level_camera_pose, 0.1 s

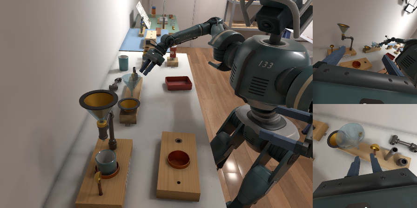R -53 513 1148, -59 71 -37, -54 -1 84, 30. L 294 325 453, -76 7 64, 64 -6 76, 110. Base. Camera 669, 2 53 85, 100 -3 0
R487628537441571463446499584030 L573581363424507564564494576110 B500500500

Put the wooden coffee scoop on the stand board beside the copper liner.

R485636543438570463449500586030
